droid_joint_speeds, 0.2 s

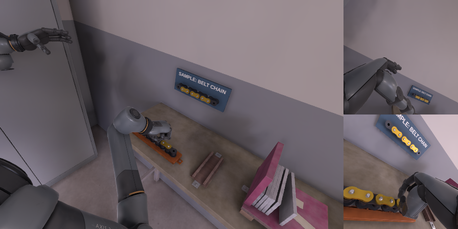R joints 4 42 -19 119 -9 -95 77, 524 -376 58, 14 -19 -97, 62 -75 24, 0, tips 15 42 106, 24 49 108, 6 45 64, -14 43 56. L joints 46 73 -48 97 8 27 139, 629 125 365, -3 -98 -19, -92 10 -39, 96, tips 17 13 122, 29 -106 123, 6 -107 125, -18 -107 121. Torso joints 647. Base. Camera 33 -461 568, 80 10 -60, 20 -97 10

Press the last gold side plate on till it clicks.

[-0.33, 0.09, 0.20, 0.01, 0.03, 0.29, -0.01, 0.99, 0.001, -0.005, 0.003, 0.004, 0.006, 0.008, 0.000, 0.000, 0.000, -0.001, 0.000, 0.005, 0.03, -0.03, -0.03, -0.04, -0.01, 0.01, 0.00, 0.00, 0.000, 0.000, 0.000, 0.000, 0.000, 0.000, 0.000, 0.000, 0.000, 0.000, 0.000, 0.000, 0.001, 0.000, 0.000, 0.00]
